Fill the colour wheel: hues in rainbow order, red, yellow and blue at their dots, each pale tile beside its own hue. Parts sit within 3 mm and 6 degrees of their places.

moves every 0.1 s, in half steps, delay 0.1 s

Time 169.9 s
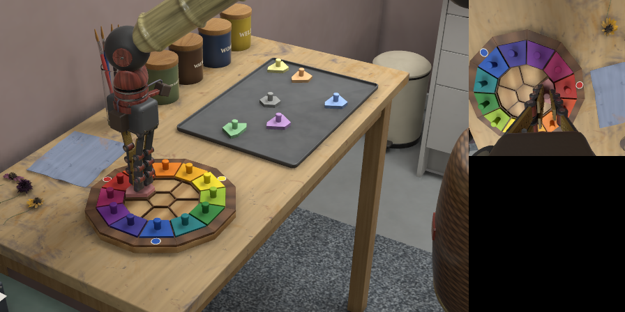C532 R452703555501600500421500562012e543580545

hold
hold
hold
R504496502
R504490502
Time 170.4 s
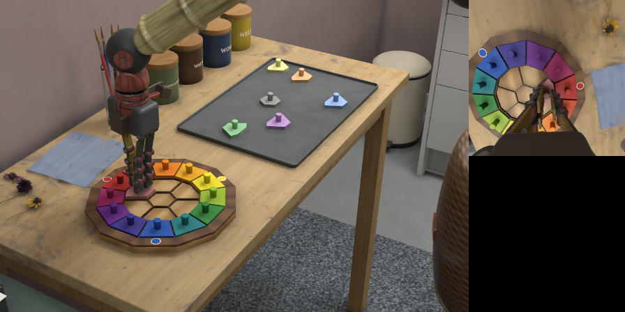C532 R452703555500600500421500562012e543581545

R506492500500498500500
R508494500500496500500
R508498502500498500500
R506498504500502500500
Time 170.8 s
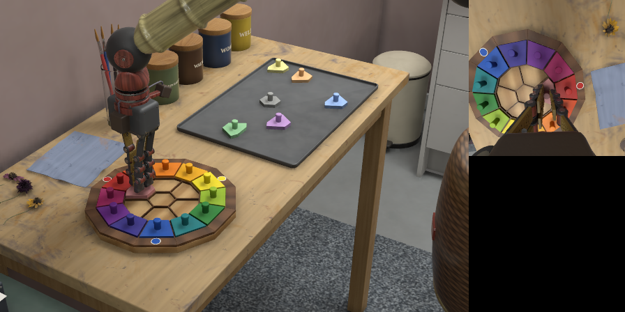C532 R452703555500600500421500561012e544580545

R504500508500506498500
R502500508
R500500506
R498500504500498500500
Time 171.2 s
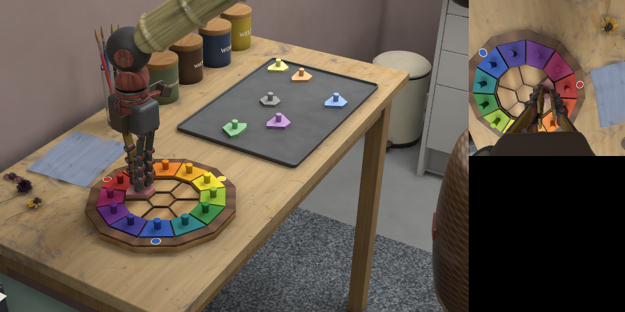C532 R452703556500600500422500563012e543580545

R496500502500496502500
R496500498500494502500
R498500496500498502500
R502500494500502502500
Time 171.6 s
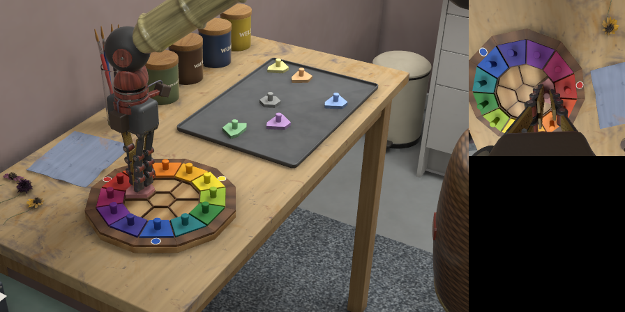C532 R452703556501600500421500561012e543581545

R504498498500504502500
R506498500500504502500
R506496504500502500500
R504498504500498500500
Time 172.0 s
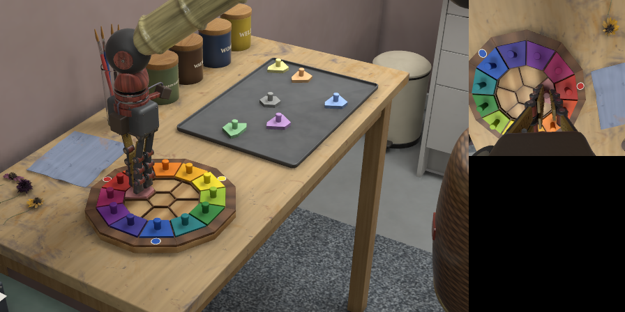C532 R452703555500600500422500562012e543581545

R502500504
R502500502
hold
hold
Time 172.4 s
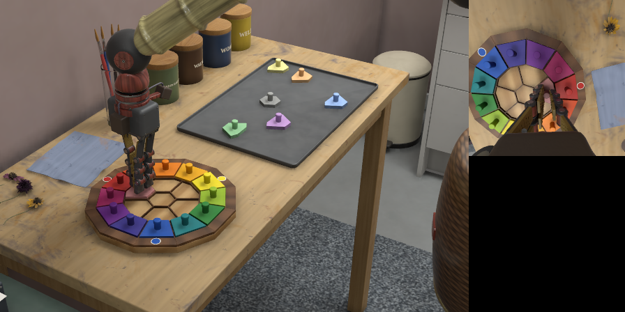C532 R452704555500600500421500562012e543581545

R502498500500500500515
hold
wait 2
R504498502
hold
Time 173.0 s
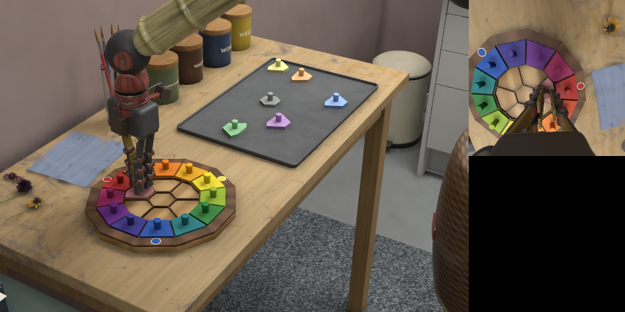C532 R452704555500600500421500562015e543581545

hold
hold
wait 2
R502492500
R502484502
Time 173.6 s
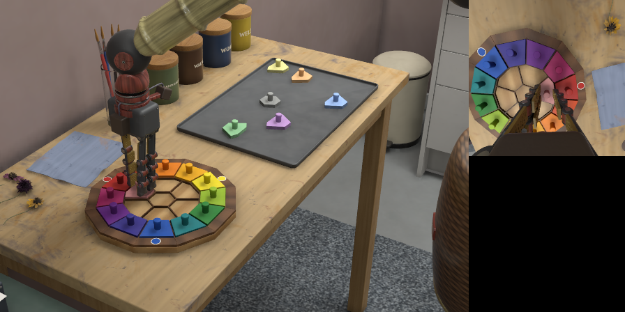C532 R452704555500600500421500562027e543581545

R504470504
R508456510500502500500
R517452522500504500500
R529456537500506500500
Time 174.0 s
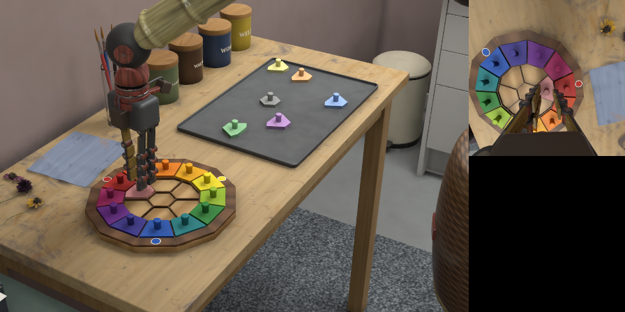C532 R452700556500600500421500562027e545578545

R544470559500508500500
R552482579500510500500
R567494598500514500500
R575496610500516500500
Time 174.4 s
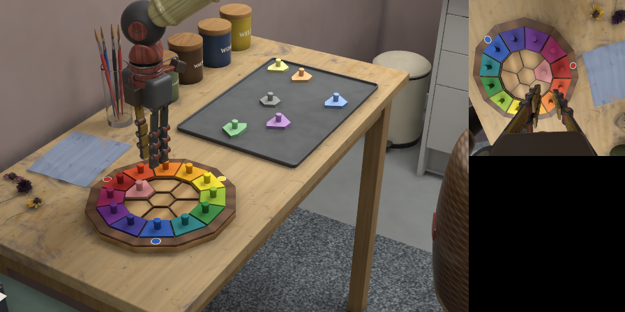C532 R459693566500600501425499566027e550571550

R581496618500516500500
R584496622500516498500
R586496624500518498500
R586498622500518498500
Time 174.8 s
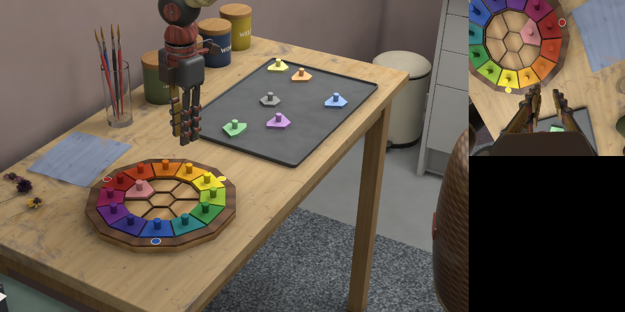C532 R475693589500600500433500574027e558564561

R584498622502518500500
R584496622502516500500
R584496622502516500500
R586498622500518498500
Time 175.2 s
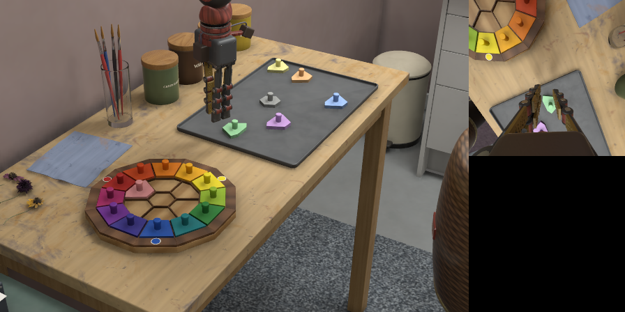C532 R491693614499600500442500582027e567561573

R584496622502518498500
R584496622502518498500
R583496620502516500500
R583496618502518500500
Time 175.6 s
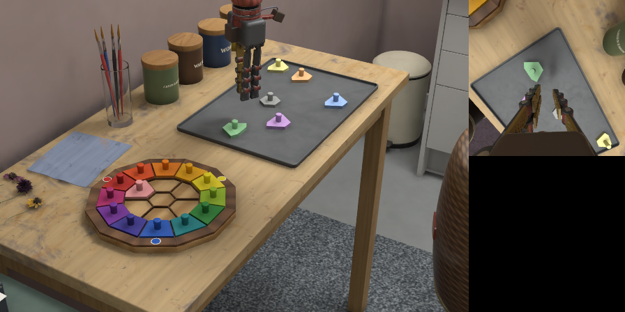C532 R508693638500600499452500588027e575561586

R583496618502518500500
R583496618502518498500
R581494618502516498500
R579496612502516498500
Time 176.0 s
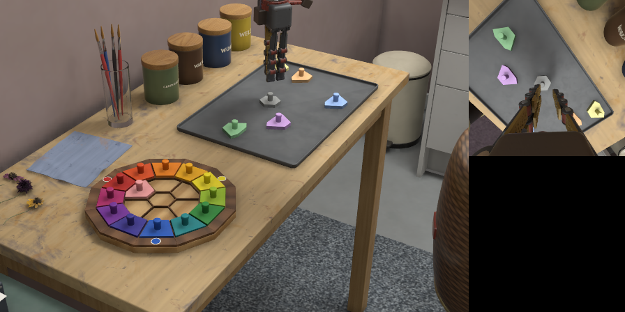C532 R524693663500600499464501593027e583564598

R571496600502514500500
R560496584502512500500
R546494565502510500500
R533496545502508500500
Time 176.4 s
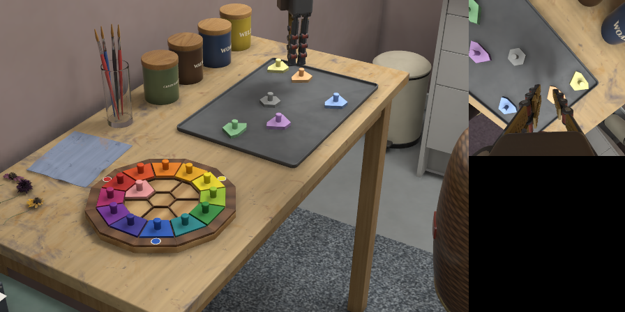C532 R538693684500600499473501596027e590569609

R521502525
R510508512
R506516502
R504518500
